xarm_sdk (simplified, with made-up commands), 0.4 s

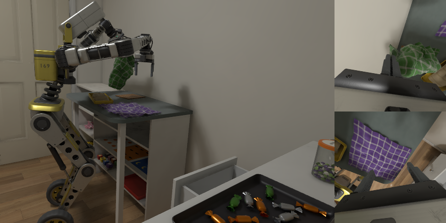R 480 -85 1034, 0 0 -100, 88 -47 0, 90. L 403 230 1191, 71 29 -64, -60 -24 -77, 3. Base. Camera 161 -1490 1142, 32 92 -23, 95 -31 7
right.set_servo_cartesian([480.4, -85.0, 1034.2, 179.9, -0.1, 61.7])
right.set_gripper_position(693)
left.set_servo_cartesian([403.4, 230.4, 1190.9, -130.1, -0.1, -68.0])
left.set_gripper_position(19)
base.move(0.0, 0.0, 0.0)

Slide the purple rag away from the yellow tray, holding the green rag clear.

left.set_servo_cartesian([403.4, 230.4, 1191.0, -130.0, -0.1, -68.0])
left.set_gripper_position(1)
base.move(-0.2, 0.0, 0.0)
